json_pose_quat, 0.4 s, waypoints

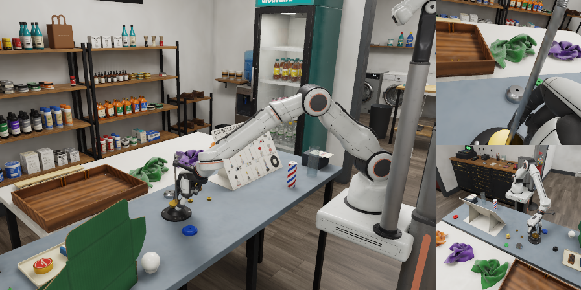R 652 470 51, 23 30 -93, 79 -61 0, 39, tips 21 25 170, 21 108 171, 9 62 96, -14 58 84, -31 56 76. Base. Camera -285 1297 714, 62 -72 -32, -75 -66 1
{"arm": {"position": [0.652, 0.470, 0.051], "rotation": [0.083, -0.880, -0.435, -0.172], "gripper": 0.039, "thumb": [0.021, 0.025, 0.170], "index": [0.021, 0.108, 0.171], "middle": [0.009, 0.062, 0.096], "ring": [-0.014, 0.058, 0.084], "little": [-0.031, 0.056, 0.076]}, "base": [0.000, 0.000, 0.000]}

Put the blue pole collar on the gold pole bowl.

{"arm": {"position": [0.595, 0.469, 0.069], "rotation": [0.076, -0.906, -0.374, -0.185], "gripper": 0.033, "thumb": [0.021, 0.029, 0.167], "index": [0.021, 0.103, 0.169], "middle": [0.009, 0.062, 0.104], "ring": [-0.014, 0.057, 0.092], "little": [-0.030, 0.055, 0.083]}}
